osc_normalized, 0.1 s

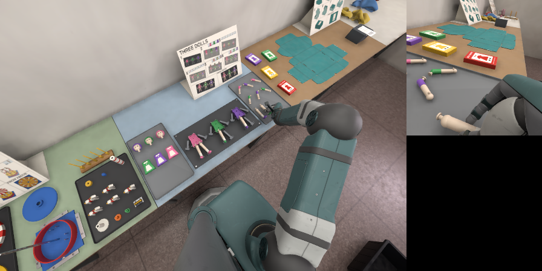R 604 403 833, 1 53 -85, 100 -4 -2, 4, tips 15 32 124, 16 59 126, 6 44 68. Base. Head 53 66. Camera -24 221 1601, 24 33 -91, 80 -60 0

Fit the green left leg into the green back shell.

[-0.068, -0.029, 0.090, 0.001, -0.001, 0.014, 1.00, 0.000, 0.006, 0.000, 0.000, 0.000, 0.000, 0.007, 0.001, 0.002, 0.000, 0.000, 0.000, 0.000, 0.000]
